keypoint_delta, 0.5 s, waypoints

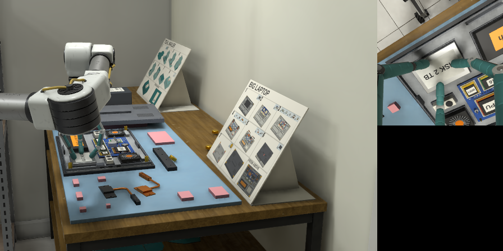R -310 508 1511, 0 100 0, 68 0 73, 43, tips 0 -28 198, 24 14 198, -24 14 198. Base. Camera 553, 0 27 96, 100 -1 0

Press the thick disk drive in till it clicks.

R501501500493500494504501506t500496502i504502502m497502502 B500500500
